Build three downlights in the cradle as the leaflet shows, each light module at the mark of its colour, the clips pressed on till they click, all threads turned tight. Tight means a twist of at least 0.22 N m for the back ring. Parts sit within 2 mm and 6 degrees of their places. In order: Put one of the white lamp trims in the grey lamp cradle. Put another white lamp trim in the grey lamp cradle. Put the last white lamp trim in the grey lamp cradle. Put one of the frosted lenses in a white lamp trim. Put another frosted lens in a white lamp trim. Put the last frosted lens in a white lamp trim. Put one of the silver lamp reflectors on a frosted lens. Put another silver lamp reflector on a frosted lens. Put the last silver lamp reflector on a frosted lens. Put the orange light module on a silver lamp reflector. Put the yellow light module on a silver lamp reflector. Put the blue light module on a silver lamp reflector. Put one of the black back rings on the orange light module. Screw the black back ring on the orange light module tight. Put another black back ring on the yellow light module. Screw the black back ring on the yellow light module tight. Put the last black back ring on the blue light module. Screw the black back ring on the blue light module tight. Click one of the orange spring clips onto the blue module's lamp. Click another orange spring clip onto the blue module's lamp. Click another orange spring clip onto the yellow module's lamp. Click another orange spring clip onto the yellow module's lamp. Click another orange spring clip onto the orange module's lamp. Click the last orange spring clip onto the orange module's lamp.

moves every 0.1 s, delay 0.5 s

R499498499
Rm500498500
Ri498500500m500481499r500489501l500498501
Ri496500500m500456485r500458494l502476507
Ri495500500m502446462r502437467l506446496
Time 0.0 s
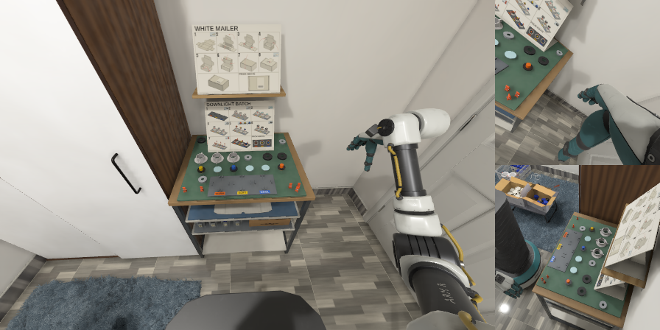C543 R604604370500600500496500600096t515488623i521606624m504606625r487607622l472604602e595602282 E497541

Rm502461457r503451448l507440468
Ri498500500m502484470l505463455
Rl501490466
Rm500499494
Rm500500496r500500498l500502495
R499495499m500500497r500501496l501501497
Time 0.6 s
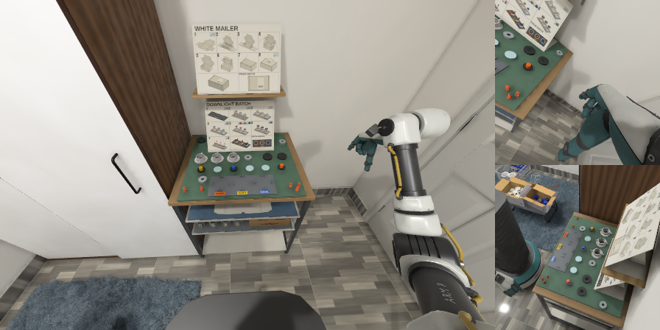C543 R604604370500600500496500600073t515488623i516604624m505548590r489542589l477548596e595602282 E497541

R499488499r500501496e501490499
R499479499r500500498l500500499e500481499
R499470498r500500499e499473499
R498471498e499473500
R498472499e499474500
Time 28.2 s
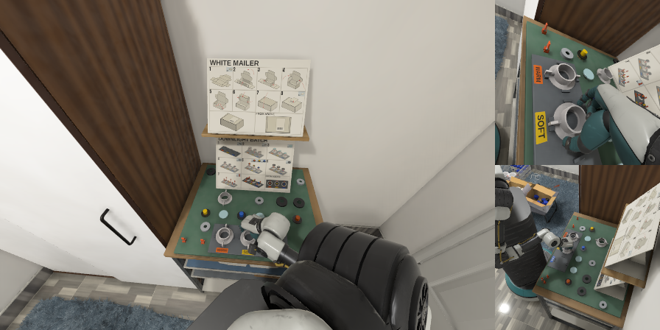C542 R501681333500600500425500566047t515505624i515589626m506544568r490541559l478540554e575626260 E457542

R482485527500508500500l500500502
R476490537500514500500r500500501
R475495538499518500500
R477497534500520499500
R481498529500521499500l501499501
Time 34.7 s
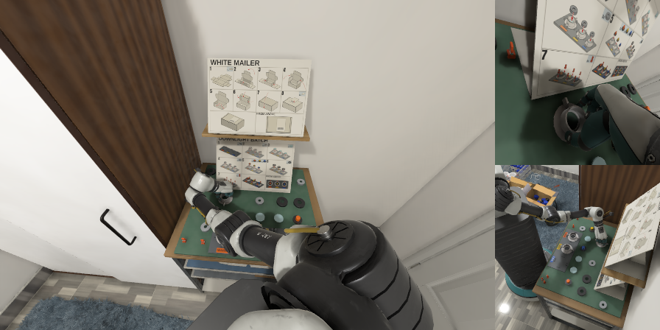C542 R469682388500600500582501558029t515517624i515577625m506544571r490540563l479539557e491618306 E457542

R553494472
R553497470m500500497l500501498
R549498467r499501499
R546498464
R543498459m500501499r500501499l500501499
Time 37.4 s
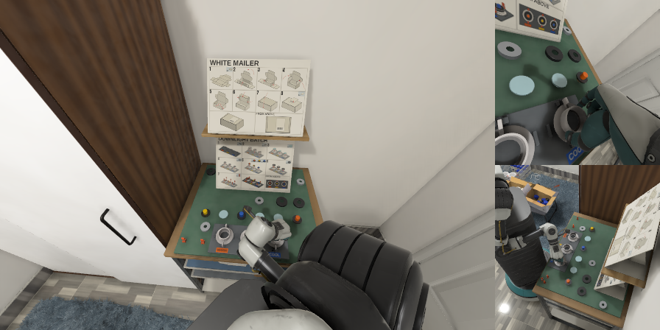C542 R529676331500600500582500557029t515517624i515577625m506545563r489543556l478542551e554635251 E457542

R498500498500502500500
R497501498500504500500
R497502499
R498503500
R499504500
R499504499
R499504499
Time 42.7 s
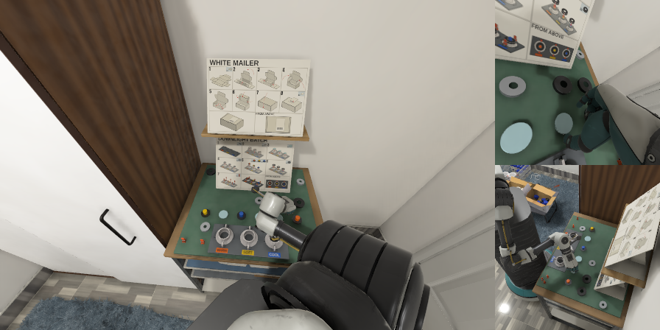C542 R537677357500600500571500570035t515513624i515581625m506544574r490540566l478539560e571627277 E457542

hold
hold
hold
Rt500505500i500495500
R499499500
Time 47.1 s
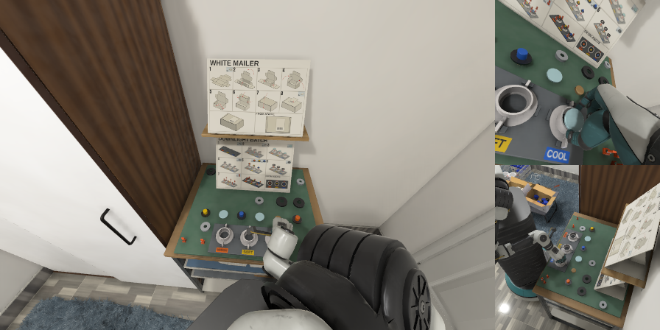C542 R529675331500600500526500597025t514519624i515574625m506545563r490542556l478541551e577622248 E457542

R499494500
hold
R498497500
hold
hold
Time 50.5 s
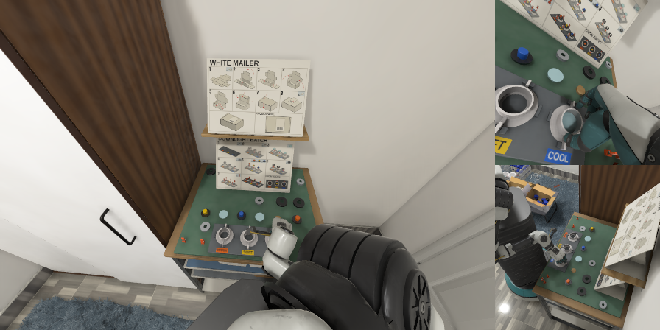C542 R528677331500600500526500597035t515513624i515581625m506544573r490541564l479539557e576623248 E457542

R497491502500497500500
R494488510500493500500
R489489519500489500500
R484492528500485500500
R482495533500483499500
R481497535500482500500
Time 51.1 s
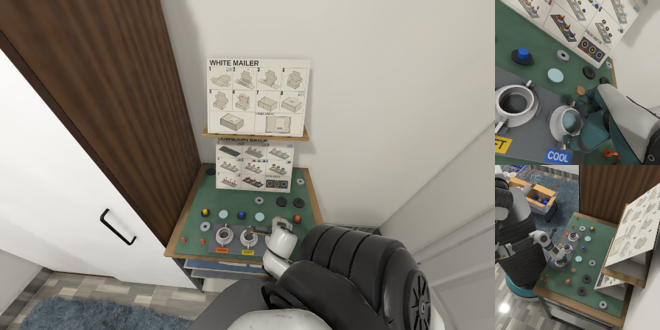C542 R528675331500600500524500597040t515509624i515584625m506544574r490541566l478539559e577622248 E457542

R481497535500482500500
R482498532500483500500
R483498530500484500500
R486499524500487500500
R490499517501491500500
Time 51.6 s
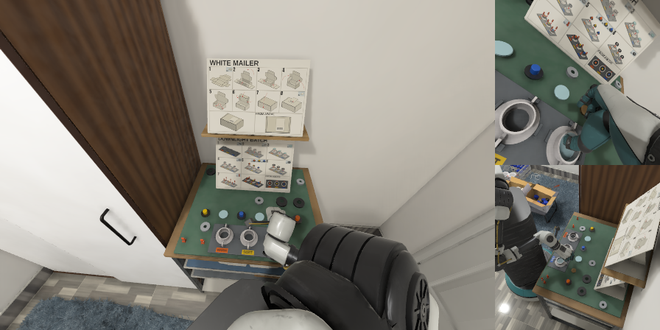C542 R522672345500600500499500600040t515509624i515584625m506544574r490541566l478539559e581621266 E457542

R494499508
hold
hold
R499499499500500500500
R499499500
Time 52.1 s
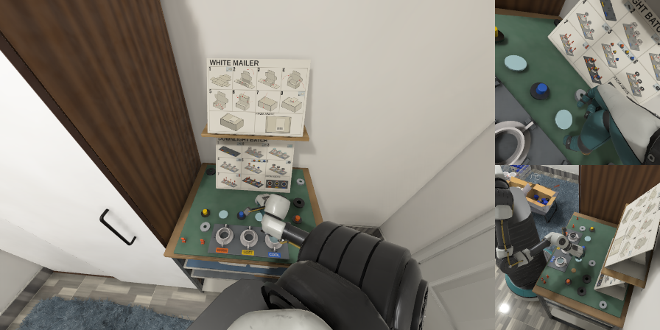C542 R515672358500600500474500597040t515509624i515584625m506544574r490541566l478539559e580620279 E457542

hold
R499503500t500503500i500497500
R498509499t501508500i501493500m500500499r500500499l501501499
R498516499t500503500i500498500m500500501r500499500l501500500
R498520499t500506500i500494500m500500499r500500499l501500500
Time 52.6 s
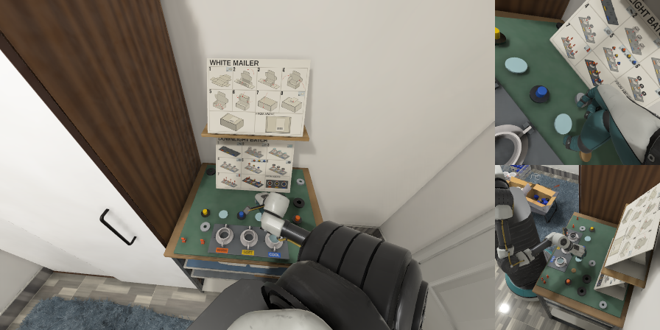C542 R514672359500600500474500597040t515509624i515584625m506544574r490541566l478539559e580620280 E457542

R498521500t500499500i500501500m500500501r500500501l500500501
R498517500t500499500i500501500
R499511500500500500500
R499506500
hold
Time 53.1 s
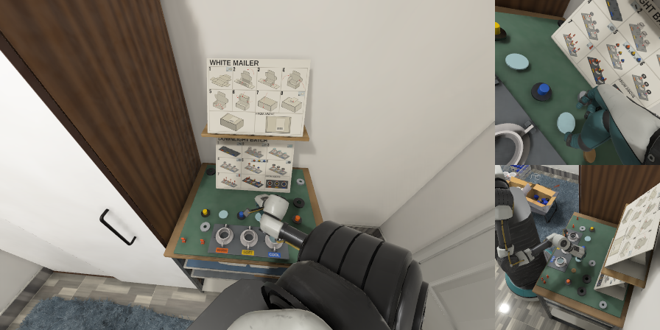C542 R514678359500600500474500597032t515514624i515579625m506544574r490540566l479539559e576624277 E457542

R499500500
hold
hold
hold
Rt500505500i500495500
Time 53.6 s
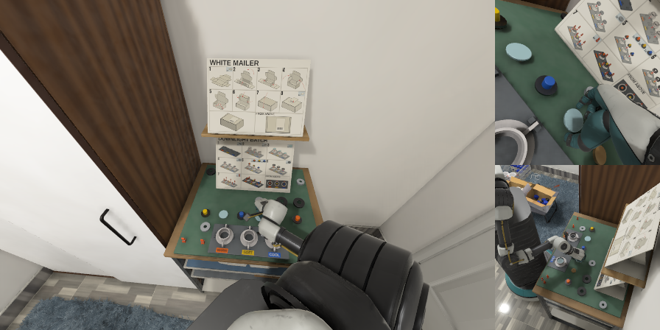C542 R514684359500600500474500597033t515514624i515580625m506544574r490540567l478539560e573626274 E457542

hold
Rt500505500i500495500
Rt500504500i500495500
Rt499500500i500499500
Rt500504499i500495499m500500499r500500498l500500499
Rt501509499i501491499m500500497r500500497l501500497
Rt501512498i501489498r500500497
R498497500m500500497r500500497l501501497
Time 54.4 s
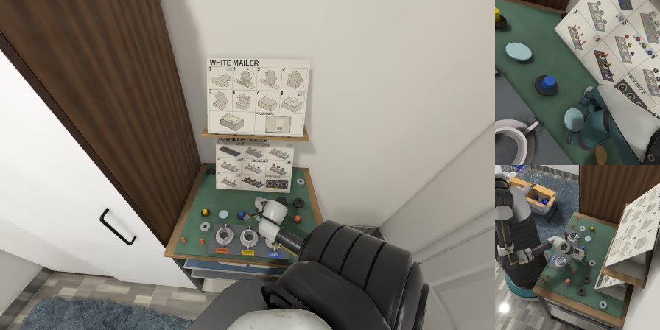C542 R514684359500600500474500597027t515518624i515576625m506544574r490540567l478539560e573626274 E457542

R498490499500499500500t501512498i501488498m500500497r500500497
R497482497500497500500m500500497r500500497l501500498
R493475488500492500500m500500497r500500497l500500498
R487472476500488500500
R480476463500485500500m500500497r500501497l500500498
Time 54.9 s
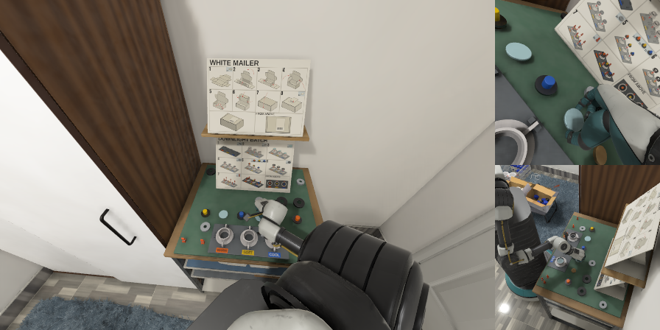C542 R514684359500600500474500597025t515519624i515574625m506544572r490540564l479539557e573626274 E457542

R475484454500484500500
R474493452499484500500t500512498m500500497r500501498l500501498
R476499456499486500500
R484503472500490500500
R492505487500495500500m500501498r500501499l500501499
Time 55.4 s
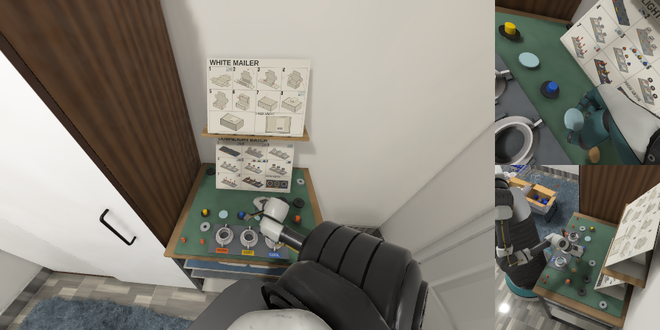C542 R511674352500600500463500593025t515519624i515574625m506544567r490540560l479540554e579623273 E457542

R497504498
hold
hold
hold
hold
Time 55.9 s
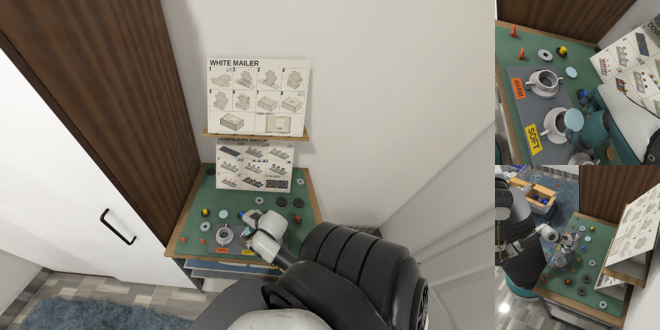C542 R501672334500600501443499582025t515519624i515574625m506544564r490541557l478541552e569629255 E457542

hold
hold
R499500500
R499502500
R499503500
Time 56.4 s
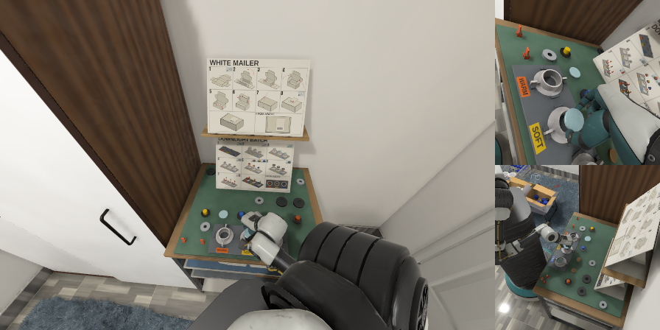C542 R501673333500600500443500582025t515519624i515574625m506545562r490542556l478542551e569629255 E457542

R499504500
R499504500
R499504499
R498503499
R498502500
hold
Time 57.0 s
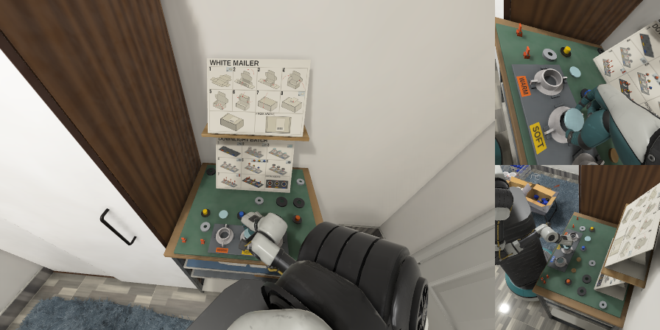C542 R501675333500600500443500582025t515519624i515574625m506545562r490542556l478542551e569629254 E457542

R499500500
R499500500
hold
hold
hold
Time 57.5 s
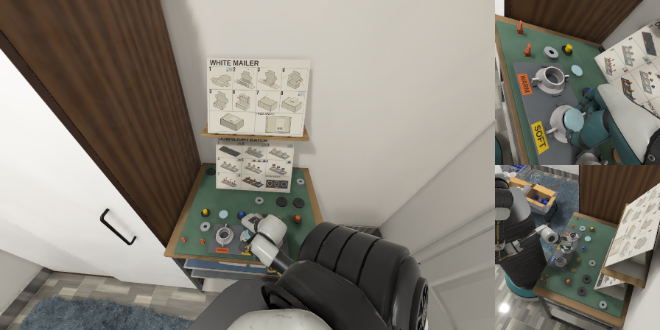C542 R501677333500600500443500582025t515519624i515574625m506545562r490542556l478542551e568629254 E457542

Rt500506499i501494499
Rt501500500i500499500
Rt500498500i500502500
Rt500496500i500504500
Rt500495500i500506500m500499503r500499502l500499501
Rm500499506r500499504l501497503
Rm500500507l501498505
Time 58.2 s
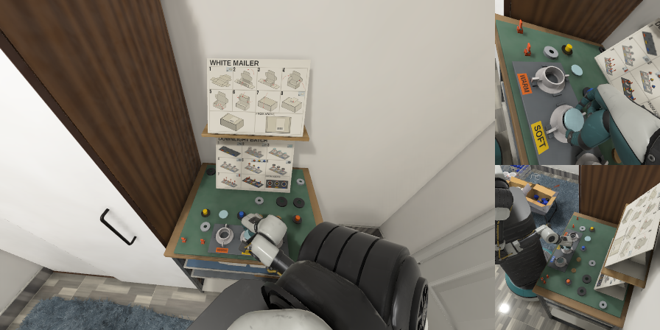C542 R501677333500600500443500582026t515518624i515574625m506545562r490542556l478542551e568629254 E457542

Rm500500506r500499506
Rm500500505l500500502
Rm500499504r500499504l500500502
hold
Rr500500502l500500502
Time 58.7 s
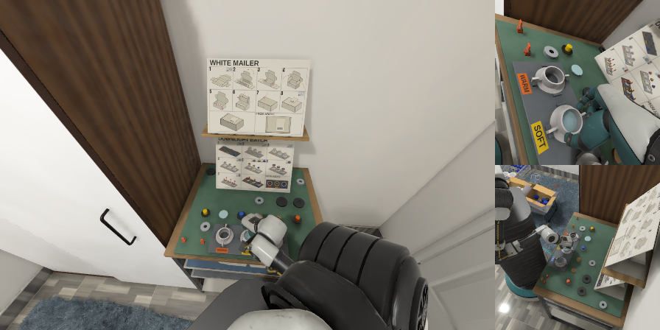C542 R501677333500600500443500582035t515513624i515581625m506544568r490541560l479539554e568629254 E457542

Rm500500501
R498498500t500496500i500504500l500500502
R498494500500499500500
R496490502500497500500t500497500
R489489509500493500500
R480491518500488500500l501500500
R473493525500484499500
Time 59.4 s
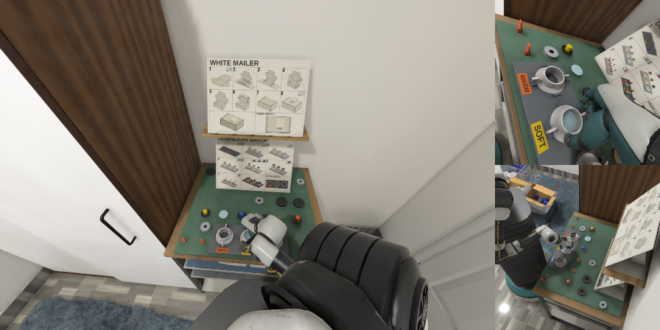C542 R501677333500600500443500582036t515512624i515582625m506543574r490540566l478539559e568629254 E457542

R469495527500481499500
R467496528500480500500
R468498528500481500500
R468498529500481500500
R468498528500481500500
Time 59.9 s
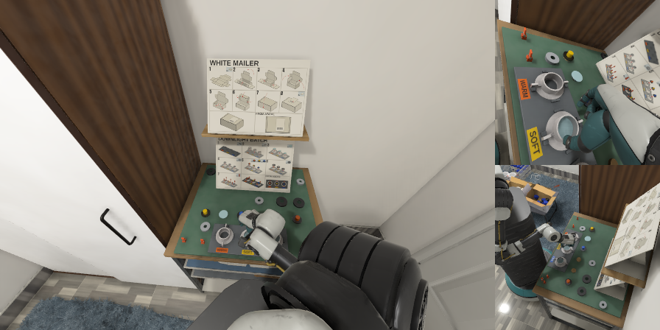C542 R496673338500600500433500575040t515509624i515585625m506543574r490540566l479539559e566631264 E457542

R469498527500481501500
R471499525500482501500
R477499520500486500500
R483498514500490500500
R491498506
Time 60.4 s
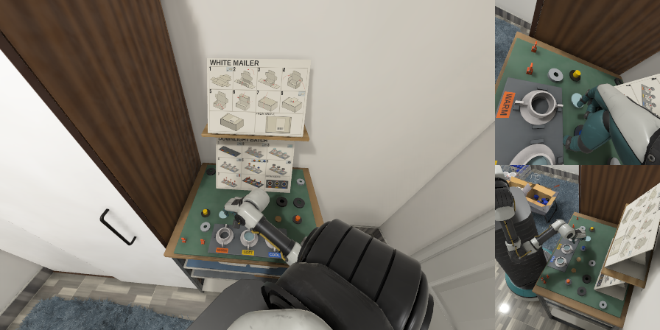C542 R479672353501600500411501546040t515509624i515585625m506543574r490540566l479539559e551635283 E457542

hold
hold
R500498499
hold
hold
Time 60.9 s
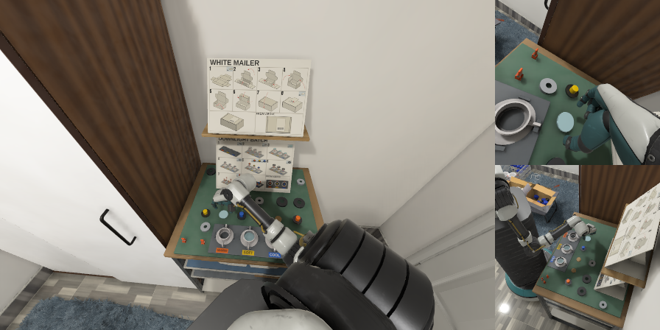C542 R470672362500600499403500526040t515509624i515585625m506543574r490540566l479539559e539634294 E457542

hold
R500499499
hold
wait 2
R500505498t500502500i500498500
R500512498t500507500i501493500m500500498r500500498l500500499
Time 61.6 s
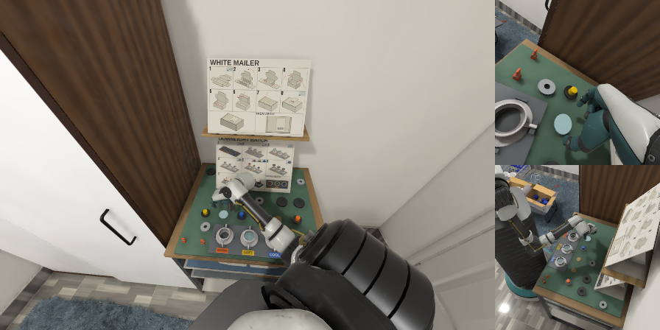C542 R470672362500600500403500526040t515509624i515585625m506543574r490540566l479539559e539634294 E457542

R500519498t500502500i500498500m500501500r499500500l500500501
R500521499t500506500i500494500m500500499r500500499l500500499
R500519499t500501500i500498500m500500501r500500501l500500501
R500514499t500505500i500494500m500500499r500500499l500500499
R499509499t500499500i500502500m500500501r500500501l500500501
R499504499t500498500
hold
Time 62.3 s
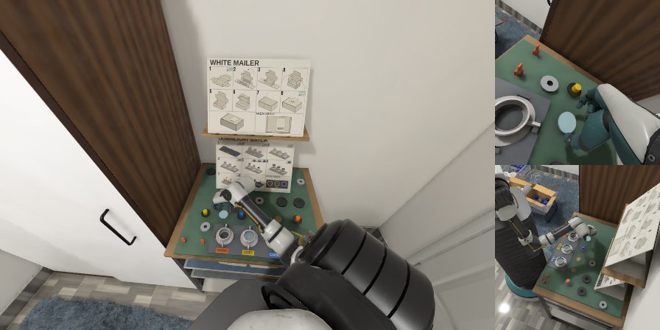C542 R470679362500600499403500526034t515513624i515580625m506544574r490540566l479539559e538634293 E457542

hold
hold
Rt500506500i500495500
hold
Ri500495500
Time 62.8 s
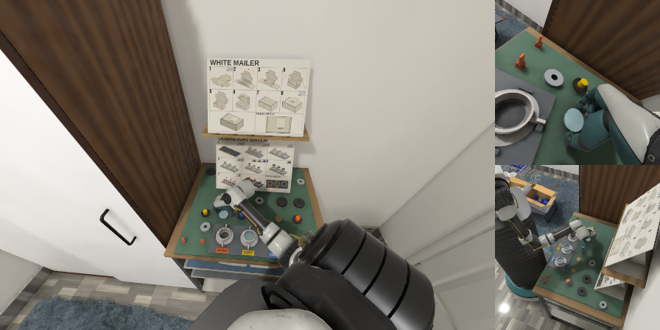C542 R470684362500600500403500526033t515513624i515580625m506544574r490540566l479539560e537635292 E457542

Rt500504500i500495500
Rt500502500i500497500r500500499
Rt501506499i501493499m500500498r500501498l500500498
Rt500511498i501489498m500500497r500500497l501500497
Rm500500497r500500497
R500497499t500512498i501488498m500500497r500500497l501501497
R500491498500499500500t501512498m500500497r500500497
R500483496500497500500m500500497r500500497l500500498
R501475487500492500500m500500497r500500497l500500498
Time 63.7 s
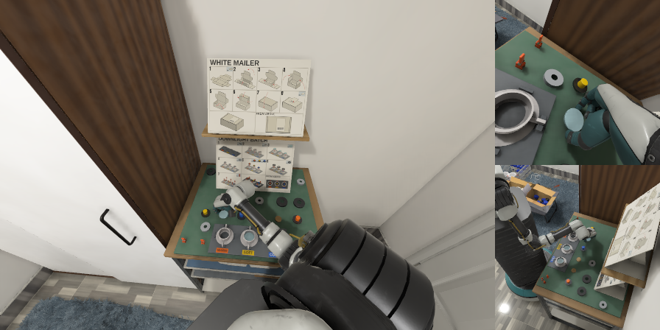C542 R470684362500600500403500526025t515519624i515574625m506544573r490540565l479539559e537635292 E457542

R503471476500488500500
R506476461500485500500m500500497r500501497l500501498
R507484451500484500500
R507493448500484500500m500500497l500501498
R506498453500485500500m500501498r499501499
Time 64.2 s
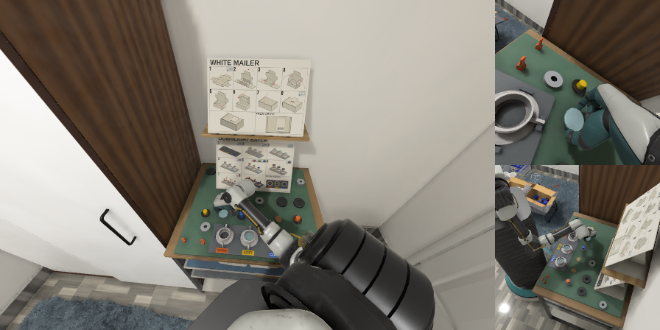C542 R470680361500600500403500523024t515519624i515574625m506544568r490540560l479540555e539634292 E457542

R504503470499490500500
R501505486
Rm500501499r500501499l500501499
hold
R499499500
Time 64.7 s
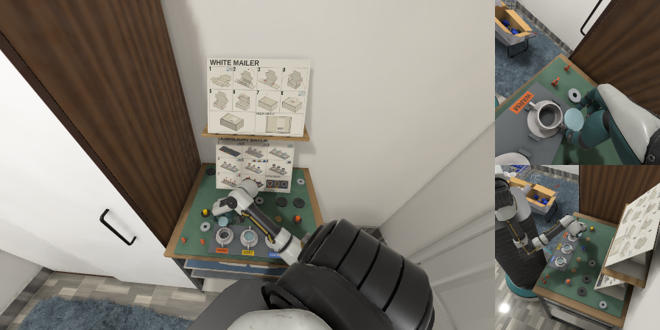C542 R473672341500600501400500498024t515519624i515574625m506544564r490541557l479541552e547636283 E457542

hold
hold
hold
R499500500
R498502500
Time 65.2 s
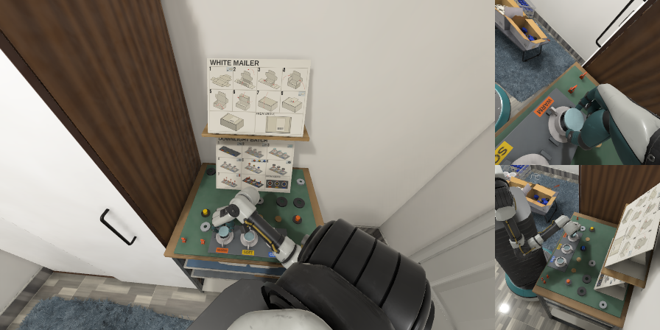C542 R474673335500600500400500491025t515519624i515574625m506545563r490542556l478542551e548636280 E457542

R498503500
R499504499
R499504499
R500504499
R499502500
R500501500
R499500500
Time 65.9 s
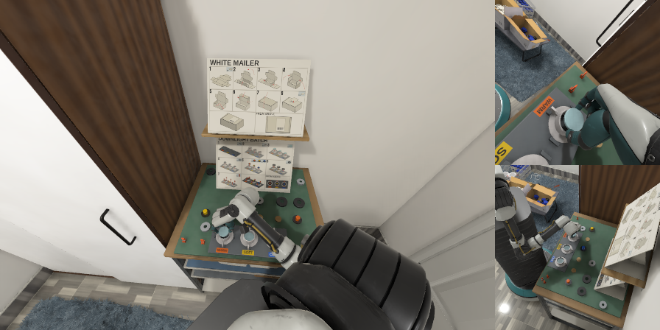C542 R474675335500600500400500492025t515519624i515574625m506545562r490542556l478542551e547636280 E457542

R499500499
hold
hold
hold
Rt501506499i501494499
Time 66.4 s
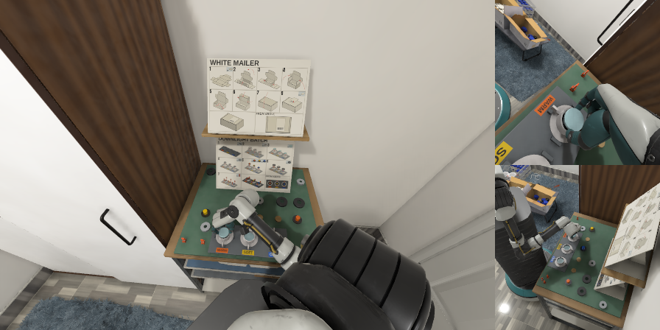C542 R474677336500600500400500492025t515519624i515574625m506545562r490542556l478542551e547636280 E457542

Rt500499500i500499500
Rt500498500i500502500
Rt500496500i500504500
Rt500495500i500506500m500499503r500499502l500499501
Ri500505500m500499506r500497503l501497503
Rr500499506l500499504
Ri500501500m500500506r500499504l500499503
Rm500500505r500500503l501499506
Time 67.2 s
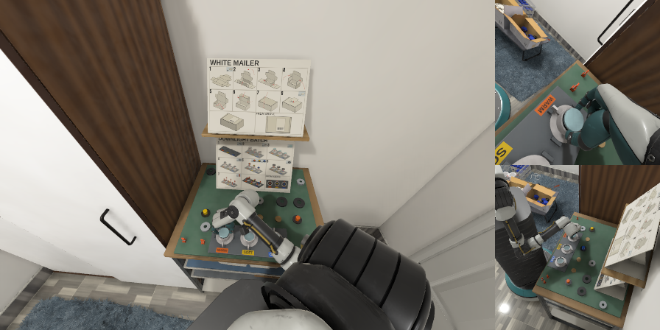C542 R474677335500600500400500492029t515517624i515576625m506545562r490542556l478542551e547637280 E457542

Rm500499505r500500502
Rr500500502
Rr500500502
Rr500500502
R499498500500499500500t500496500i500504500r500500502
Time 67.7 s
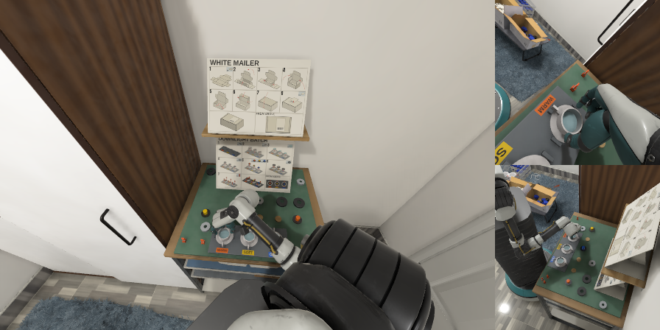C542 R474677335500600500400500492035t515513624i515581625m506544572r490540562l479539557e547637280 E457542

R499495500
R498491500500497500500
R491488503500493500500
R482489507500488500500
R475492510500485500500
R471495512500483500500
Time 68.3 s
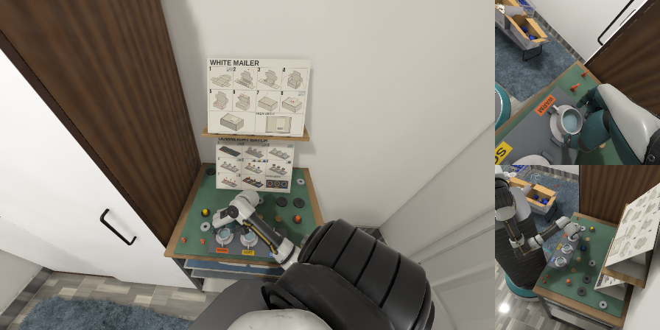C542 R474676336500600500400500491039t515510624i515584625m506543574r490540566l479539559e547636280 E457542

R470497513500482500500
R470498512500482500500
R471499512501482500500
R474499511501484500500
R480498508500488500500
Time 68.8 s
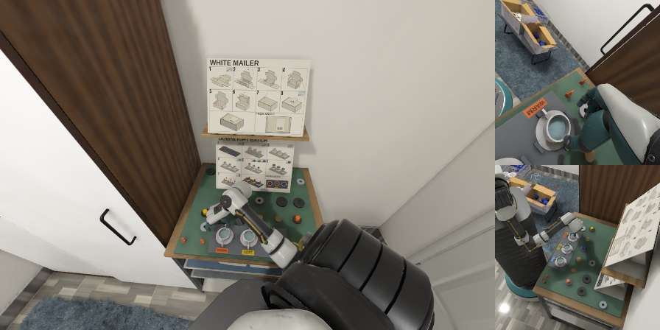C542 R465672339500600500404500471040t515509624i515585625m506543574r490540566l479539559e535637287 E457542

R485498505500492500500
R492498502500495500500
hold
hold
hold
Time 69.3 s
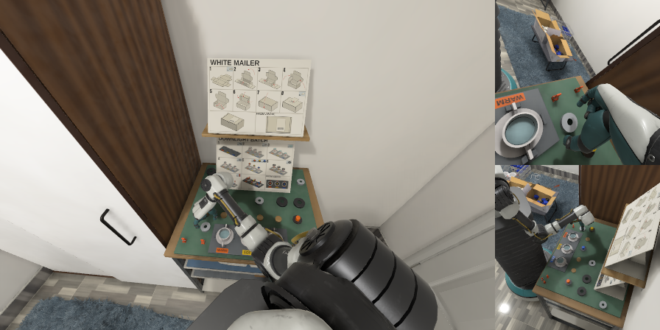C542 R452672345500600500416500446040t515509624i515585625m506543574r490540566l479539559e515632296 E457542

hold
hold
hold
R500498498
hold
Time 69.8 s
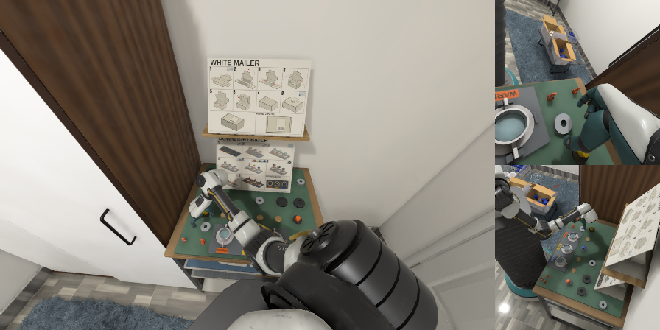C542 R450672346500600500419500442040t515509624i515585625m506543574r490540566l479539559e512631298 E457542

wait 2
R500505499t500503500i500498500
R500513499t501508500i501493500m500500499r500500499l500500499
R500520498t500503500i500498500m500501500r500500501l500501500
R500521499t500508500i500493500m500500499r500500499l500500499
R501519499t500499500i499500500m500500501r500500501l500500501
R500514499i500501500
R500508499
R500503499
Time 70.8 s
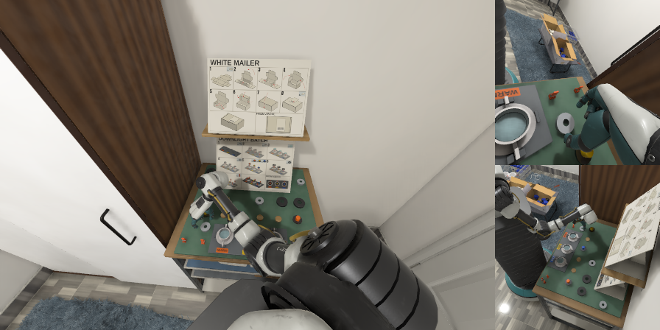C542 R450677346500600499419500442033t515514624i515580625m506544573r490540565l479539559e511631297 E457542

R500500499
hold
hold
hold
Rt500505500i500495500
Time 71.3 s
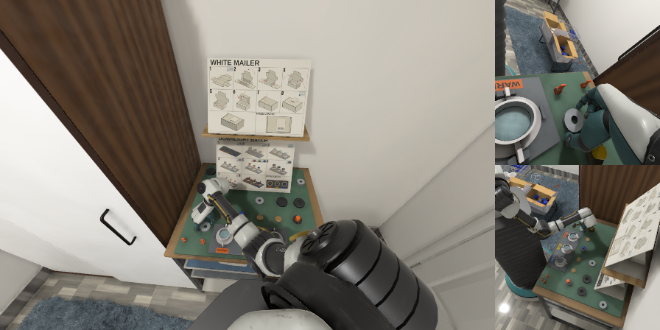C542 R451684346500600499419500442034t515513624i515581625m506544574r490540566l479539560e511631297 E457542

hold
Rt500505500i500495500
Rt500504500i500495500
Rt500504500i500495500
Rt499500500i500499500
Rt500506499i500494499m500500499r500500499l500500499
Rt501511498i501489498m500500497r500500497l501500497
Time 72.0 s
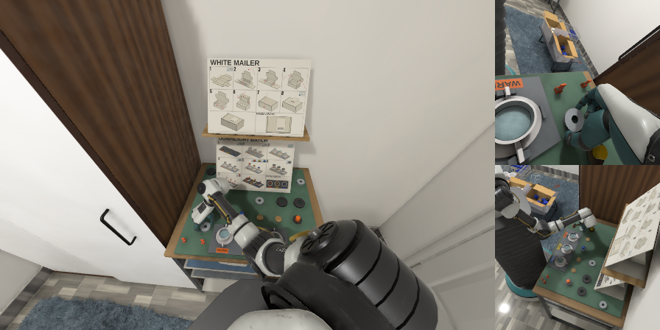C542 R450684346500600500419500442027t515518624i515576626m506544574r490540566l479539560e511631297 E457542

R500499499t501514497i501486497
Ri502486497m500500497r500500497l501500497
R500494499500501500500t501515498i502484497m500500497r500500497l500500497
R501486499500503500500i502485497m500500497r500500497
R506476497501506500500t501515497m500500497r500500497l500500498
R514468492501510500500m500500497r500500497l500501498
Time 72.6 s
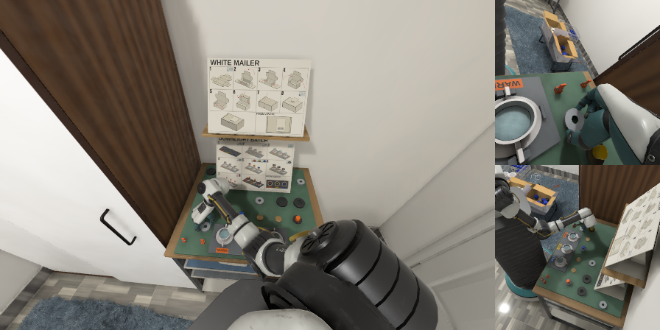C542 R450684346500600500419500442024t515519624i515573625m506544572r490540564l479539558e511631297 E457542

R526469486500514500500
R539478481500516500500m500500497r500501498l500501498
R546489478499516500500
R546498478499515500500
R534503483499512500500m500501498r499501499l500501499
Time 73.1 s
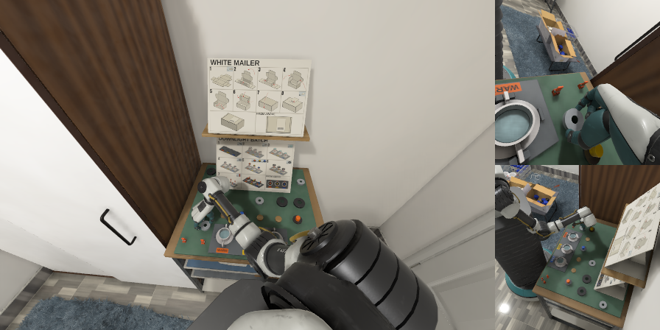C542 R452678345500600500415500447024t515520624i515573625m506544568r490540560l479539554e516633295 E457542

R518506490500507499500
R505505496
Rr500502499
hold
hold
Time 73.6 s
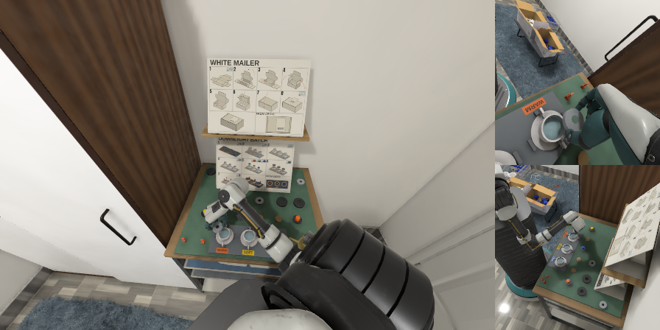C542 R471671337500600500405500470024t515520624i515573625m506544564r490541557l479541552e545636286 E457542

hold
hold
R500500499
R499501499
R499503499
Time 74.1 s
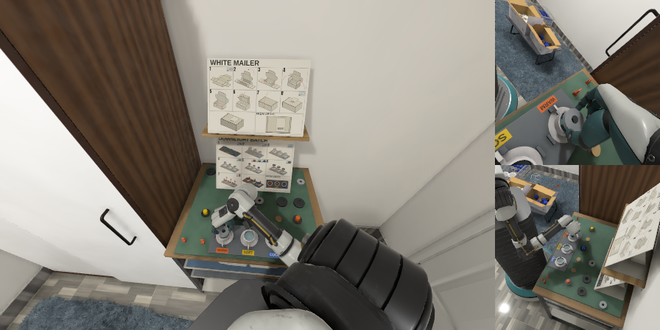C542 R474673335500600500403500474024t515520624i515573625m506545563r490543556l478542551e547636284 E457542

R499504499
R500504500
R500504499
R499504499
R499503499
